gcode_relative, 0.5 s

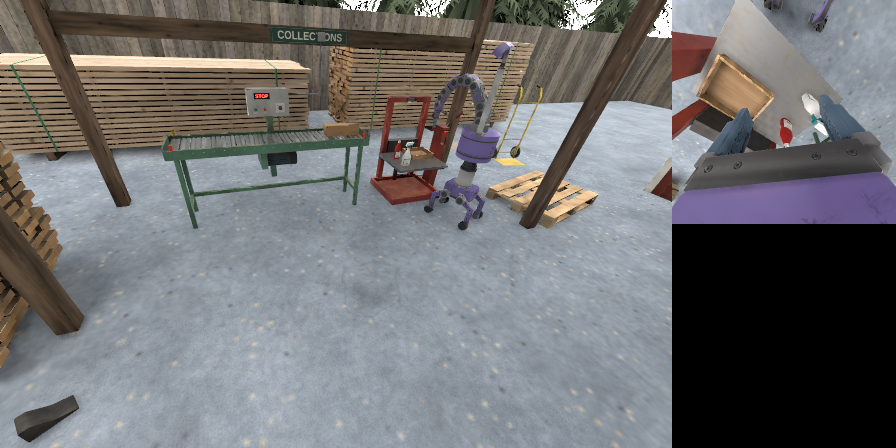R 503 9 460, -1 0 -100, -50 87 1, 94. Base. Camera -1029 2920 1291, 58 -57 -58, -67 -74 6

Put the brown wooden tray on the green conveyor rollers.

G91 G1 X0.2 Y0.4 Z-0.1
M100 (base) 65.1 75.6 -13.9
